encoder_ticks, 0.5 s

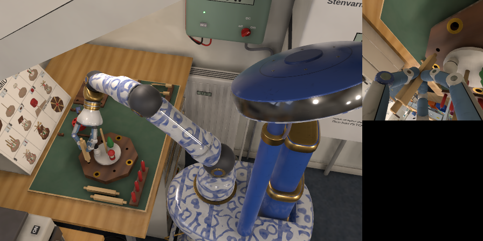R joints -6 39 -39 91 58 84 110, 550 -23 922, 8 61 -79, -93 -24 -28, 8, tips 0 -15 146, 5 2 141, -13 8 146. Torso joints 446. Base. Camera 52 721 2062, 12 -63 -77, -98 -19 0
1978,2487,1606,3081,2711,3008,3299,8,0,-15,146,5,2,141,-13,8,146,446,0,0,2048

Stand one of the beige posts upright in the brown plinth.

1964,2481,1600,3097,2706,2973,3288,0,-1,-2,139,3,2,140,-2,-6,138,446,0,0,2048
